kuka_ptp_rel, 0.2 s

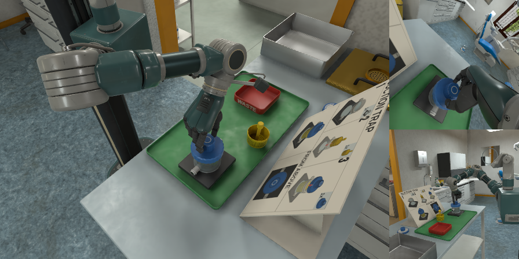R joints 133 33 -123 106 -72 109 -24, 466 -185 121, 1 1 -100, -15 -99 -1, 29, tips 15 16 124, 15 77 125, 6 43 74, -10 40 65, -21 39 59. Torso joints 551. Camera 630 -552 662, -30 56 -77, 90 44 -4

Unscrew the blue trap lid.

PTP_REL {A1 -1.61, A2 -2.57, A3 -3.02, A4 -8.80, A5 11.77, A6 2.28, A7 16.96}
GRIP(22.4)
SET_thumb({thumb_x -0.4, thumb_y 5.2, thumb_z 0.0})
SET_index({index_x -0.5, index_y -3.2, index_z -0.6})
